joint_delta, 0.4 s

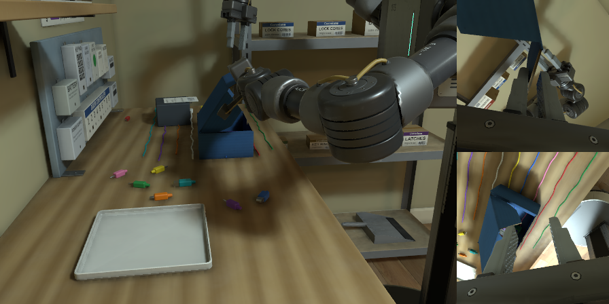R joints 128 39 -113 103 -72 28 19, 536 -259 260, 11 19 -97, -68 -70 -22, 41. L joints 66 43 -81 115 -5 8 10, 513 13 202, 19 -98 -3, 48 6 87, 12. Torso joints 706. Base. Camera 489 1053 371, 6 -94 -33, -100 -5 -2

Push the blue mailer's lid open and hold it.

R466487545604536468757520 L537489531458447515702500 B500500500
